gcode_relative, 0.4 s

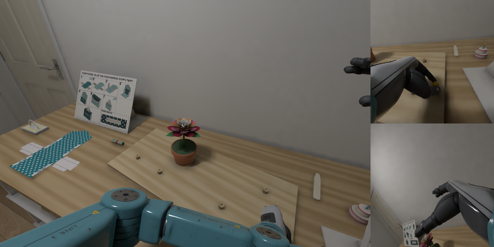R 502 -211 457, 26 97 -3, 94 -24 23, 96, tips 15 -12 123, 21 106 124, 4 106 125. L 442 -199 47, 10 -57 -82, -99 -16 0, 5, tips 15 -31 124, 16 -59 125, 6 -44 67. Base. Camera 168 20 549, 82 19 -54, 22 -97 0

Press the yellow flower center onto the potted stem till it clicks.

T2 G91 G1 X0.6 Y0.1 Z19.5 A0.0 B0.0 C0.0 S0.0
T2 M100 (middle) 0.1 -0.1 -2.3
